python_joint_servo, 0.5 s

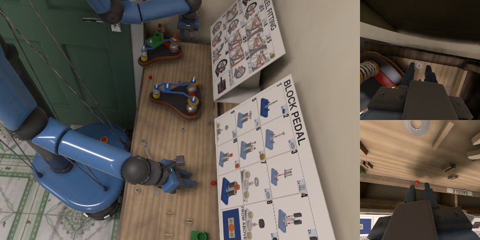R joints 18 -7 95 30 -45 121, 542 -279 58, 76 13 -64, -36 90 -25, 25. L joints 19 17 81 -14 -93 69, 513 426 67, 0 26 -97, 100 0 0, 29. Torso joints 789. Base. Camera 432 -544 865, 7 52 -85, 99 3 11
right.servo_j([0.308, -0.122, 1.661, 0.519, -0.794, 2.112])
right.gripper.move(0.025)
left.servo_j([0.339, 0.295, 1.414, -0.246, -1.620, 1.210])
left.gripper.move(0.029)
torso.move(0.789)
base.move(0.000, 0.000, 0.000)

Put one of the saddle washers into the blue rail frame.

right.servo_j([0.318, -0.032, 1.795, 0.235, -1.424, 1.753])
right.gripper.move(0.030)
left.servo_j([0.340, 0.295, 1.407, -0.246, -1.612, 1.211])
left.gripper.move(0.030)
